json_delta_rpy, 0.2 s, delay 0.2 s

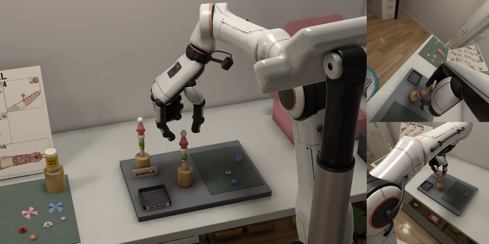R 577 -25 191, -5 -15 -99, 34 93 -16, 25, tips 21 34 176, 22 99 178, 9 62 105, -14 57 94, -30 55 85. Camera -509 717 1016, 70 -48 -52, -58 -82 -3

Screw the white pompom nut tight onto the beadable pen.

{"arm": {"position": {"x": -0.7, "y": 0.0, "z": -0.4}, "rotation": {"roll": -0.1, "pitch": 0.2, "yaw": 13.5}}}
